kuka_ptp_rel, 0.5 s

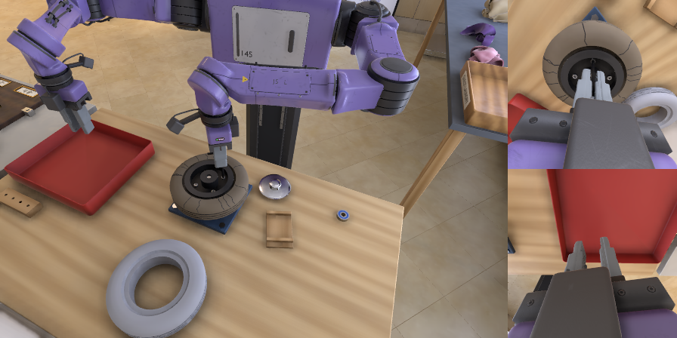R joints 115 86 69 112 -49 -115 63, 431 -420 172, 0 0 -100, 0 -100 0, 25. L joints 89 11 91 93 -55 -111 -127, 438 -53 143, 0 0 -100, 90 43 0, 8. Torso joints 712. Base. Camera 898 123 637, -67 -13 -73, -22 98 2

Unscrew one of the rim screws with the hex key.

R: PTP_REL {A1 0.06, A2 0.00, A3 0.04, A4 -0.01, A5 0.11, A6 -0.13, A7 0.06}
L: PTP_REL {A1 10.39, A2 -0.48, A3 -10.32, A4 0.20, A5 4.44, A6 11.98, A7 57.12}
L: GRIP(0.0)
